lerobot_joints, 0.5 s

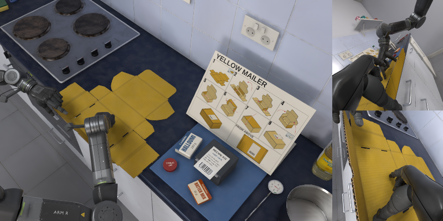R joints 50 41 -54 108 57 -68 10, 471 -111 19, 1 0 -100, 71 71 1, 71, tips 15 -12 123, 15 104 124, 6 44 74, -10 40 66, -21 39 59. L joints 41 55 -56 113 121 -32 -62, 395 63 66, 14 -60 -79, -18 77 -62, 72, tips 15 12 123, 15 -106 123, 6 -44 75, -10 -40 67, -21 -39 59. Torso joints 342. Base. Camera 99 -774 1108, 46 40 -80, 67 -75 1
{"right_j1.pos": 50.4, "right_j2.pos": 40.8, "right_j3.pos": -54.2, "right_j4.pos": 108.0, "right_j5.pos": 57.0, "right_j6.pos": -67.5, "right_j7.pos": 9.8, "right_grip.pos": 74, "right_thumb_x.pos": 15.2, "right_thumb_y.pos": -12.4, "right_thumb_z.pos": 123.0, "right_index_x.pos": 15.2, "right_index_y.pos": 103.8, "right_index_z.pos": 124.3, "right_middle_x.pos": 6.0, "right_middle_y.pos": 43.7, "right_middle_z.pos": 74.3, "right_ring_x.pos": -10.0, "right_ring_y.pos": 40.1, "right_ring_z.pos": 66.1, "right_little_x.pos": -21.5, "right_little_y.pos": 39.1, "right_little_z.pos": 59.4, "left_j1.pos": 41.0, "left_j2.pos": 54.8, "left_j3.pos": -56.3, "left_j4.pos": 112.7, "left_j5.pos": 120.6, "left_j6.pos": -31.8, "left_j7.pos": -61.8, "left_grip.pos": 75, "left_thumb_x.pos": 14.8, "left_thumb_y.pos": 12.1, "left_thumb_z.pos": 122.8, "left_index_x.pos": 14.8, "left_index_y.pos": -105.7, "left_index_z.pos": 123.5, "left_middle_x.pos": 6.3, "left_middle_y.pos": -43.5, "left_middle_z.pos": 74.8, "left_ring_x.pos": -9.7, "left_ring_y.pos": -40.2, "left_ring_z.pos": 66.5, "left_little_x.pos": -21.4, "left_little_y.pos": -39.1, "left_little_z.pos": 59.5, "t1.pos": 342.3, "forward.pos": 0.0, "left.pos": 0.0, "turn_left.pos": 0.0}

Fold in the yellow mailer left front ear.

{"right_j1.pos": 49.3, "right_j2.pos": 40.6, "right_j3.pos": -54.7, "right_j4.pos": 106.9, "right_j5.pos": 56.4, "right_j6.pos": -66.2, "right_j7.pos": 9.0, "right_grip.pos": 74, "right_thumb_x.pos": 14.8, "right_thumb_y.pos": -10.7, "right_thumb_z.pos": 123.5, "right_index_x.pos": 15.7, "right_index_y.pos": 107.5, "right_index_z.pos": 123.1, "right_middle_x.pos": 6.0, "right_middle_y.pos": 43.3, "right_middle_z.pos": 74.3, "right_ring_x.pos": -10.0, "right_ring_y.pos": 40.1, "right_ring_z.pos": 65.7, "right_little_x.pos": -20.8, "right_little_y.pos": 38.6, "right_little_z.pos": 59.5, "left_j1.pos": 41.9, "left_j2.pos": 54.4, "left_j3.pos": -56.9, "left_j4.pos": 112.7, "left_j5.pos": 119.6, "left_j6.pos": -31.6, "left_j7.pos": -60.5, "left_grip.pos": 75, "left_thumb_x.pos": 14.2, "left_thumb_y.pos": 12.4, "left_thumb_z.pos": 122.8, "left_index_x.pos": 14.8, "left_index_y.pos": -105.1, "left_index_z.pos": 123.7, "left_middle_x.pos": 6.3, "left_middle_y.pos": -43.5, "left_middle_z.pos": 74.9, "left_ring_x.pos": -9.8, "left_ring_y.pos": -41.0, "left_ring_z.pos": 66.0, "left_little_x.pos": -21.2, "left_little_y.pos": -39.2, "left_little_z.pos": 59.5, "t1.pos": 342.2, "forward.pos": 0.0, "left.pos": 0.0, "turn_left.pos": 0.0}
